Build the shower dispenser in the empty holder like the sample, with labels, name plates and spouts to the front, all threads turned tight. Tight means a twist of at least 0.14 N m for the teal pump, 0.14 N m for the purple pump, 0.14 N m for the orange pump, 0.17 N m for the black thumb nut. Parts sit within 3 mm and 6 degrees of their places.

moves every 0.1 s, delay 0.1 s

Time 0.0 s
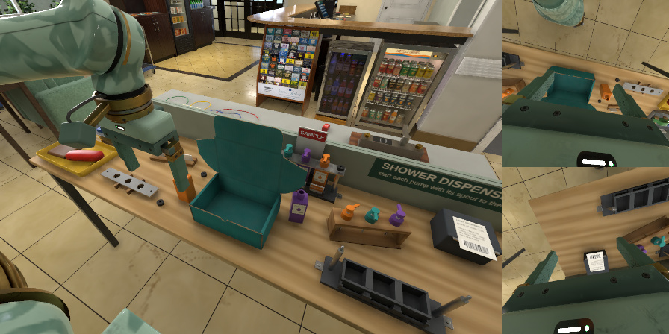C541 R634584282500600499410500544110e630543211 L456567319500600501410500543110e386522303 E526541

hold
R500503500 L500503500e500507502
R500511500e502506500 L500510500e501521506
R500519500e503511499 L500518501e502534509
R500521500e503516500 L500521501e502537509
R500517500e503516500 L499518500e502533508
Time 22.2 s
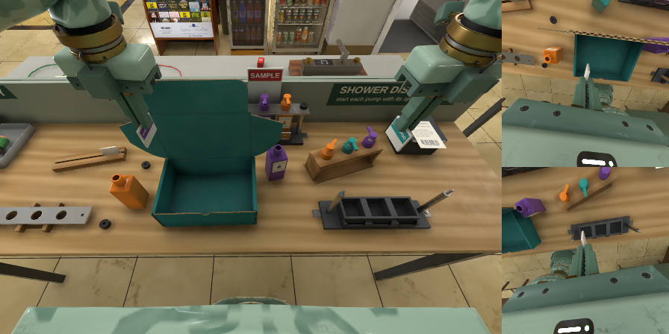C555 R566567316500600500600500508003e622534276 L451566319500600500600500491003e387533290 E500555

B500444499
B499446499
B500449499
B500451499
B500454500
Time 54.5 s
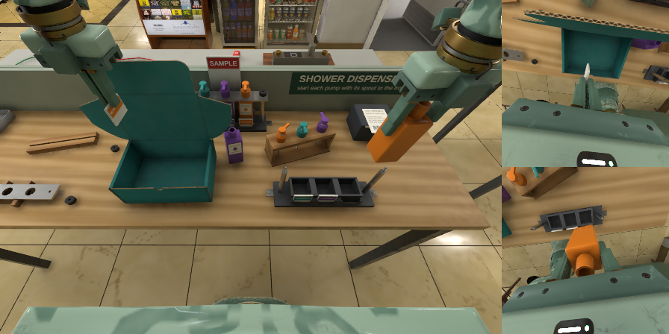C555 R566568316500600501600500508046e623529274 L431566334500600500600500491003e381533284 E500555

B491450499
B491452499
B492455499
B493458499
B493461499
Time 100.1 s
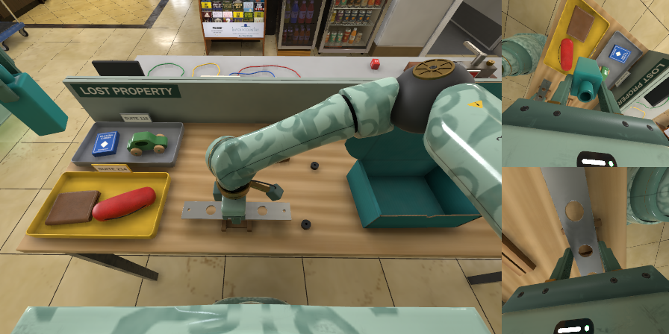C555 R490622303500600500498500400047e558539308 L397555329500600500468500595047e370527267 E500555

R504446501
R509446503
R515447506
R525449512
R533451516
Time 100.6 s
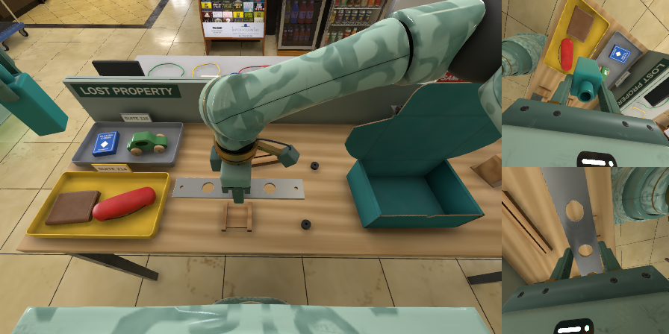C555 R495594305499600500498500400047e568519306 L397555329500600500468500595047e370528267 E500555

R539454518
R543456520500500499500
R544458521
R545458521
R545458521
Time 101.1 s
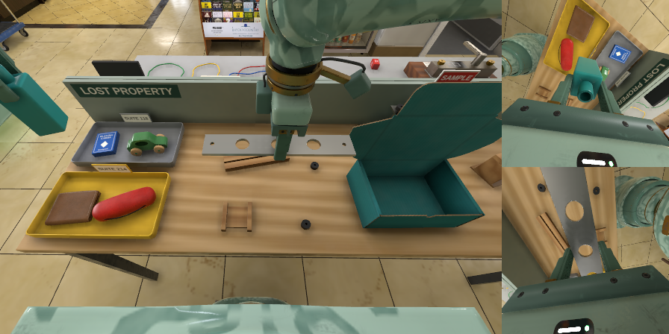C555 R516571315500600500498500400047e589508297 L397555329500600500468500595047e370528267 E500555

R545459521
R547461520
R550464519
R554470516
R558477513
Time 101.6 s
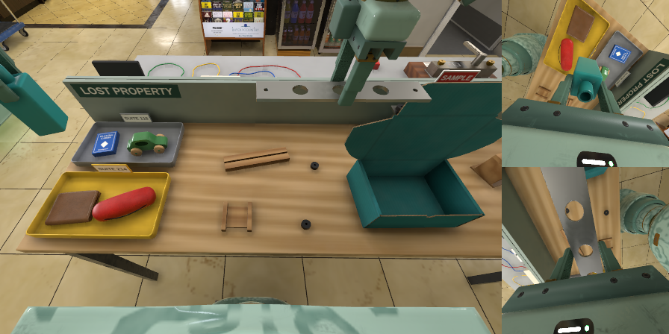C555 R541551326499600500498500400047e604503285 L397555329500600500468500595047e370528267 E500555

R562484510
R564490507
R564495505
R564498504
R562500503
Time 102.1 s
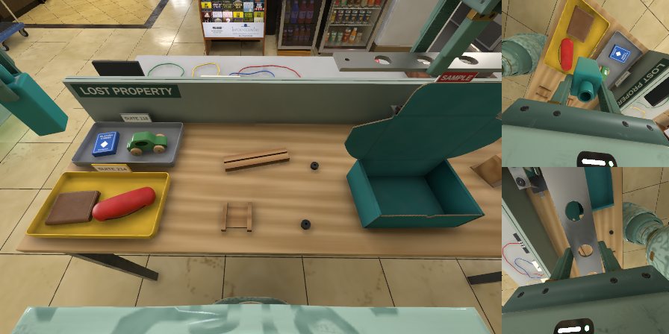C555 R574545330499600500498500400047e618509273 L397555329500600500468500595047e370528267 E500555

R558500502
R546500501
R532500500
R517500500
hold
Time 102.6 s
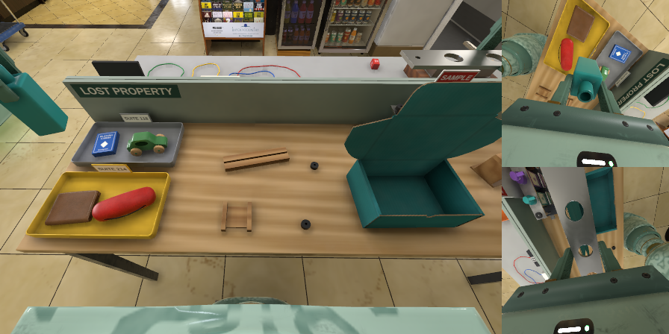C555 R597545331499600500498500400047e623513268 L397555329500600500468500595047e369528267 E500555

hold
hold
B500499500
B500496500
B499492500
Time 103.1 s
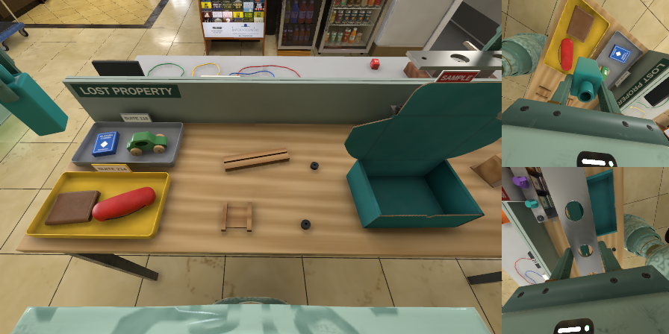C555 R598545331500600500498500400047e624513268 L397556329500600500468500595047e370527267 E500555

B499488500
B499483500
B499479499
B498475499
B498471499
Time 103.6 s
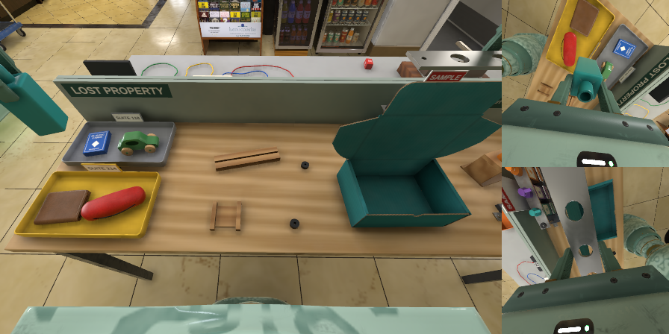C555 R598545331500600500498500400047e624513267 L397556329500600500468500595047e370527267 E500555

B498467500
B498464500
B498461499
B497457499
R501499499 B497454499
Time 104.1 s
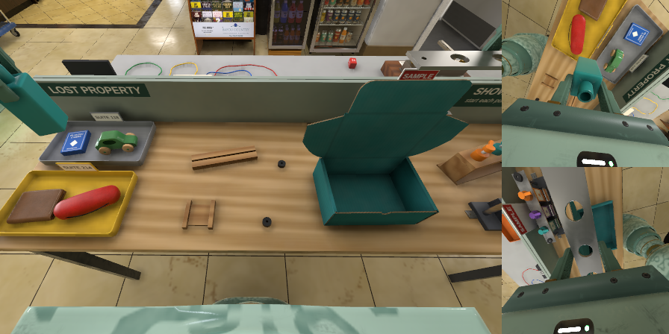C555 R598545331500600500498500400047e624513267 L397556329500600500468500595047e370527267 E500555

B497451499
B497448499
B496446499
B496445499
B496443499
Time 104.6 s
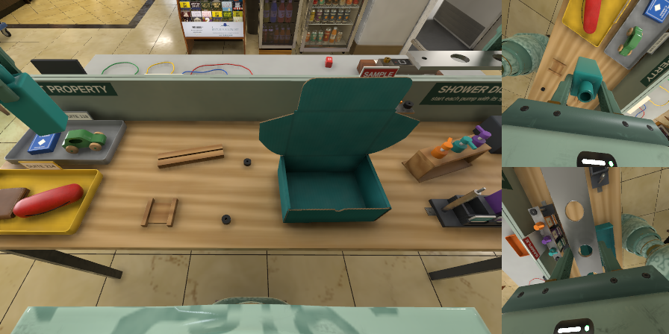C555 R598545331499600500498500400047e624513267 L397555329500600500468500595047e370528267 E500555

B496441499
B496440499
B496439499
B496438499
B496438499
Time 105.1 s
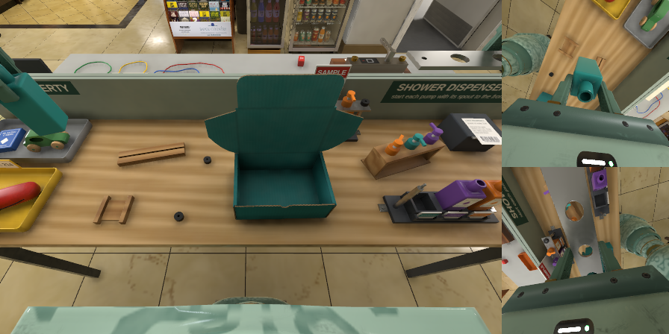C555 R598545331499600500498500400047e624513268 L397555329500600500468500595047e370528267 E500555

B496438498
B496439498
B496440499
B496441499
B496442499
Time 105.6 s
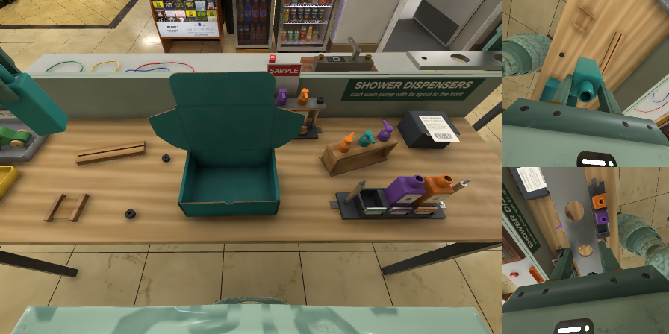C555 R598545331499600500498500400047e623513268 L397555329500600500468500595047e369527267 E500555

B496443499
B497444499
B497446499
B497449499
B497452499
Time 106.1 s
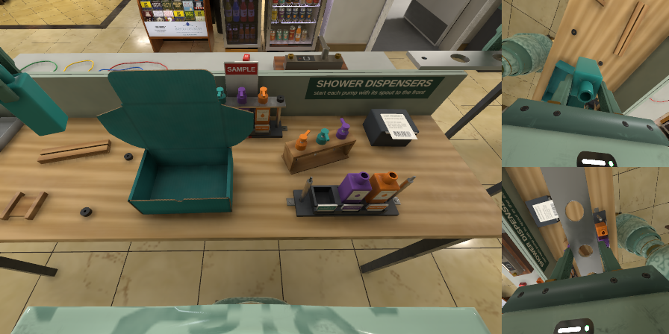C555 R598545331499600500498500400047e623513267 L397555329500600500468500595047e369527267 E500555

B497455499
B497458499
B497462499
B498465499
B498468500
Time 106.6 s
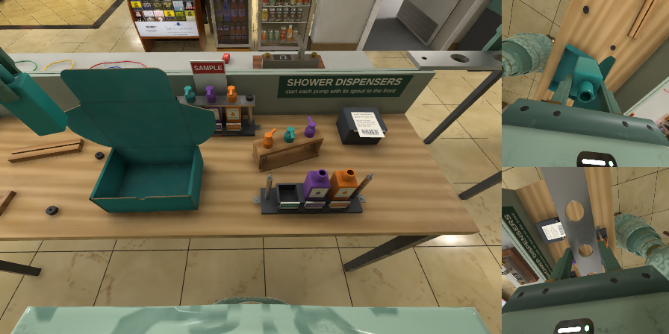C555 R598545331499600500498500400047e623513268 L397555329500600500468500595047e369527267 E500555

B498472500
B498476499
B499480499
B499485500
B499489500
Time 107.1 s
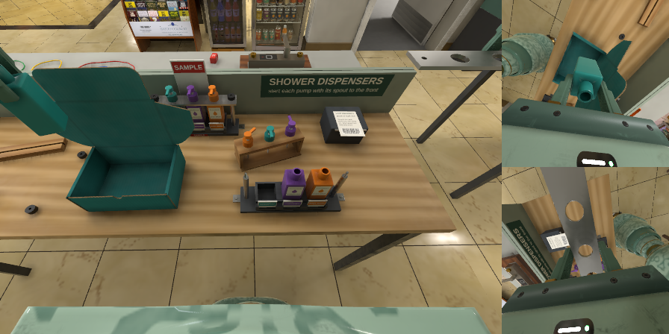C555 R598545331499600500498500400047e623513268 L397555329500600500468500595047e369527267 E500555

B500493500
hold
hold
hold
hold
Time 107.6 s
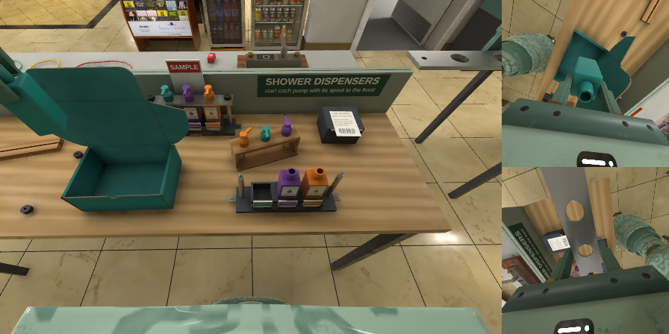C555 R598545331500600500498500400047e624513267 L397555329500600500468500595047e370527267 E500555

hold
hold
hold
hold
L510500498500509500500
L522503497500519500500e502494504
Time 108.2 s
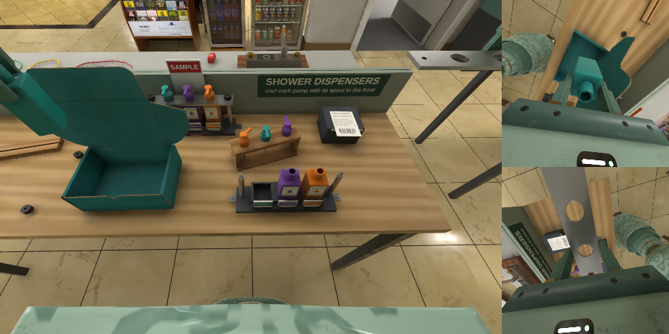C555 R598545331499600500498500400047e624513268 L397555329500600500469500595047e370528267 E500555

L534505496500530500500e505495507
L544506495500539500500e509501515
L551508494500546500500e512505520
L555509494500550499500
L556509493499551499500e519506527
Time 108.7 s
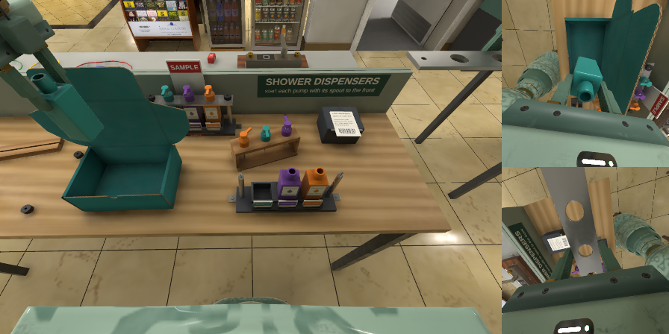C555 R598545332500600500498500400047e624513268 L419560327499600500536500593047e375529276 E500555

L556510493499551500500e523506529
L556509494500550500500e527506530
L557508494500550499500e530508530
L557509493500551499500e534510530
L557509494500551500500e538508529
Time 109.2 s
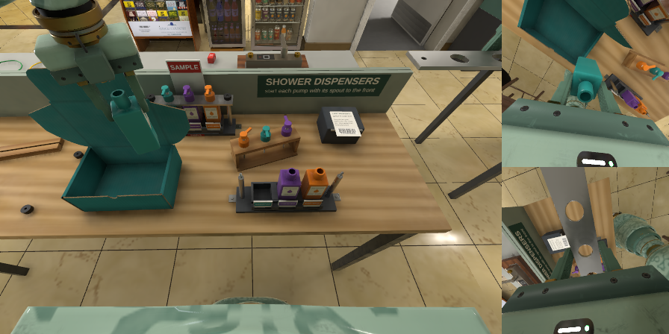C555 R598545331500600500498500400047e624513268 L449565324499600500597501525047e390532292 E500555

L556509494500551500500e541508527
L556509494500551500500e544510525
L556509494500551499500e547511522
L557509494500551499500e551513519
L557510494500551499500e552513515
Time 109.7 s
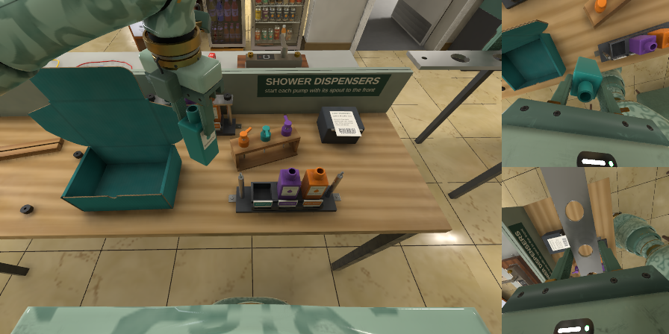C555 R598545331500600500498500400047e623513267 L480571320499600500576501435047e415537305 E500555

L555513494500549500500e551513510
L548524495501543500500e545523505
L539536496501535499500e537538499
L524546498500522499500
L511548499500511500500
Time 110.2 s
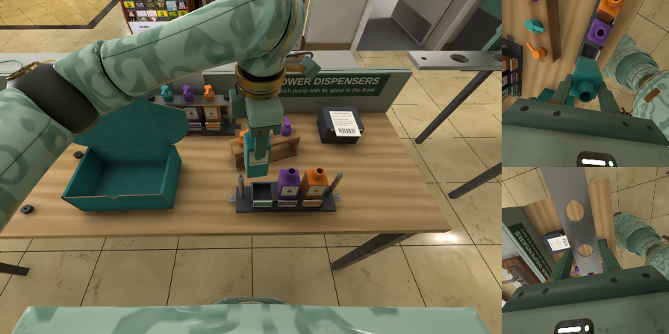C555 R598545331499600500498500400047e623513268 L505584318500600501508501400047e437553307 E500555

L503542499
L500530500
L498516500
hold
hold
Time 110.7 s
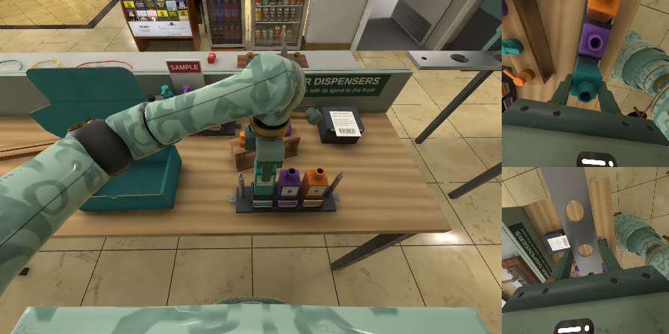C555 R598545331499600500498500400047e623513268 L507601318499600501502501400047e438565303 E500555

hold
hold
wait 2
L500505499
L500511499
L500511499
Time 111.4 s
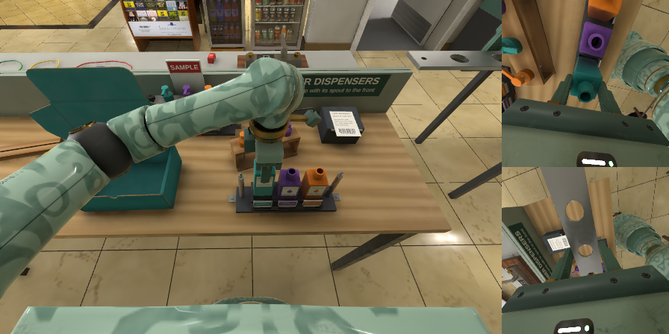C555 R598545331499600500498500400047e623513268 L507604318499600501503501400047e438567302 E500555

L500509500
L500512500
L500515499
L500517499e502519491
L500516500e502518491
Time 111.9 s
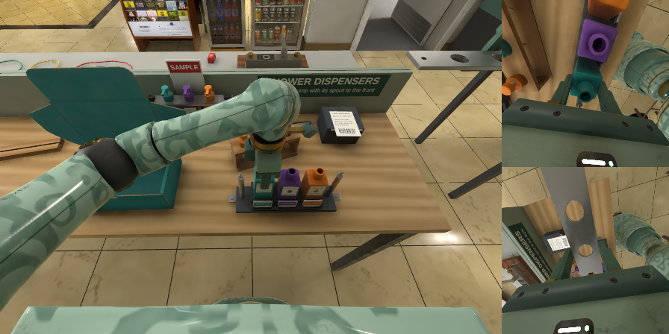C555 R598545331499600500498500400047e623513268 L507611318499600501503501400047e439574299 E500555

L499510499e500510494
Le499502498
hold
hold
L500502499500500500514
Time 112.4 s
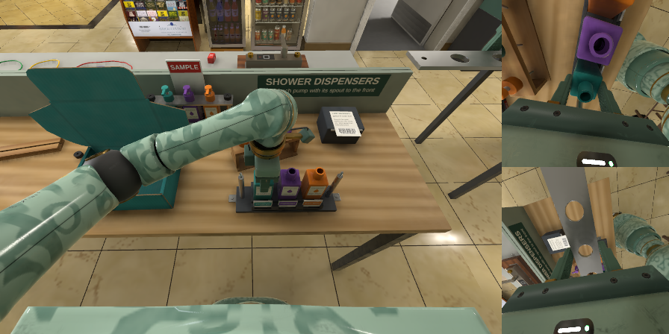C555 R598545331499600500498500400047e623513268 L507613318500600501503501400047e439576297 E500555

hold
hold
hold
hold
hold
L500488500
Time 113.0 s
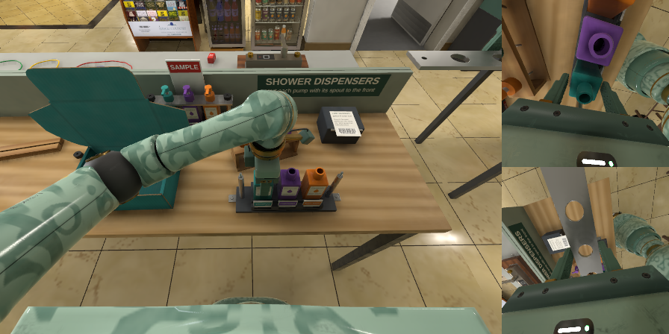C555 R598545331499600500498500400047e623513268 L507614318500600501503501400061e439577297 E500555

R498500499 L499476500
R489506497 L496470500500498500500
R477515495 L490470499499495500500
R463524493 L474474499499486500500
R453530491500499500500 L458479499500478500500
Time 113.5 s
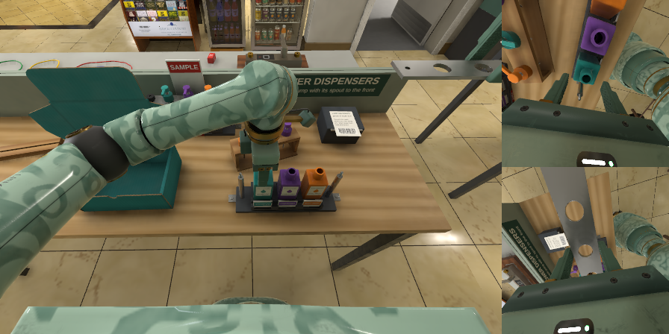C555 R589552330500600500498500400047e623515269 L501600318500600501513501401061e432564303 E500555

R448534490 L448481498500472500500
R447535490501499501500 L444481498499469500500
R447536490 L442480498499468500500e445476488
R447536489 L442480498499468500500e446477483
R446536489500499501500 L442480498499468500500e447476478
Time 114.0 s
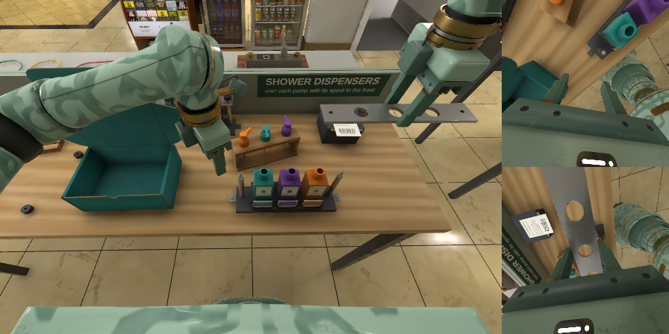C555 R561571325500600500499500400047e618519279 L472590317501600501563501422061e403552299 E500555

R446536489 L442480498499468501500e451475474
R446535490 L442480498499468501500
R447535490501499501500 L443481499499468500500
R451534490 L447482499500470500500
R457532491 L453484499500474501500
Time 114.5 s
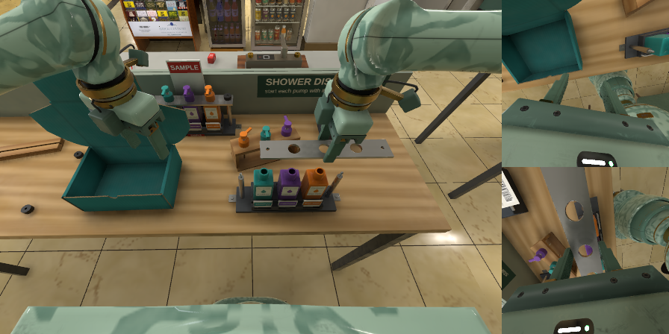C555 R534591319500600501501501400047e602526295 L443580317501600501595499470061e380540282 E500555

R468526494 L464487498499480501500
R480520496 L476491499499486500500
R491511498 L488496500
L496499499500498501500
hold
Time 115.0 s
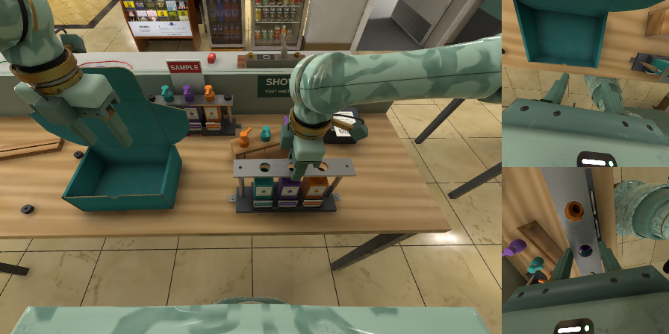C555 R524600317499600501501501400047e593531300 L431576317500600500600500491061e373537274 E500555

hold
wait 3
L501499500
hold
hold
hold
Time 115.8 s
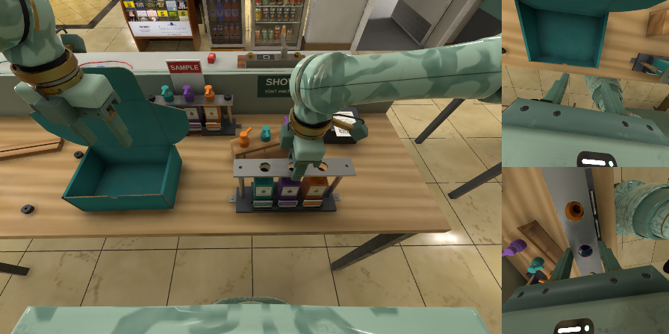C555 R524600318499600501501501400047e593531300 L431576317500600500600500491061e374536275 E500555

R500503500
R500507500
R500508499
R500507499
R500509499
R500511499
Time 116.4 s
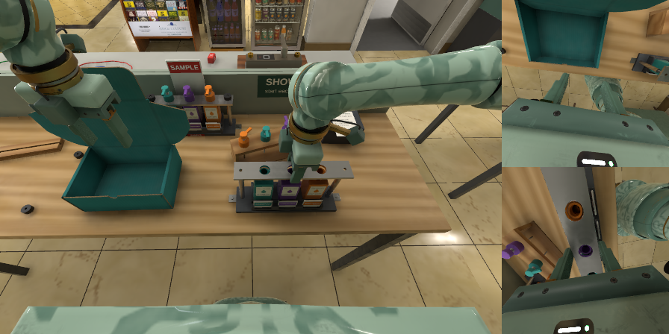C555 R524604318499600501501501400047e593534301 L431576317500600500600500491061e374536275 E500555

R500512500
R500512500
R500507499
hold
hold
